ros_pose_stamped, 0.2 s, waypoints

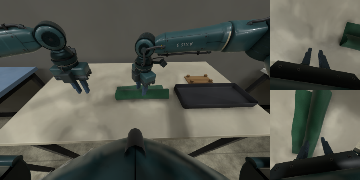R 425 -30 69, 4 2 -100, -87 -50 -4, 41. L 387 226 103, 1 0 -100, 3 -100 0, 24. Base. Head 0 45. Camera 111 0 380, 71 0 -71, 0 -100 0
right_pose: {position: {x: 0.4254, y: -0.0297, z: 0.0687}, orientation: {x: -0.865, y: 0.501, z: -0.012, w: 0.018}}
right_gripper: {position: 0.0406}
left_pose: {position: {x: 0.3870, y: 0.2258, z: 0.1028}, orientation: {x: -1.000, y: -0.013, z: -0.003, w: 0.001}}
left_gripper: {position: 0.0238}
base: {forward: 0.0000, left: 0.0000, turn_left: 0.000}
head: {pan: 0.001, tilt: 0.785}

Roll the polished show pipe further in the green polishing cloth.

right_pose: {position: {x: 0.4228, y: -0.0296, z: 0.0677}, orientation: {x: -0.900, y: 0.436, z: -0.002, w: 0.009}}
right_gripper: {position: 0.0366}
left_pose: {position: {x: 0.3871, y: 0.2260, z: 0.1025}, orientation: {x: -1.000, y: -0.013, z: -0.003, w: 0.001}}
base: {forward: 0.0000, left: 0.0001, turn_left: 0.000}
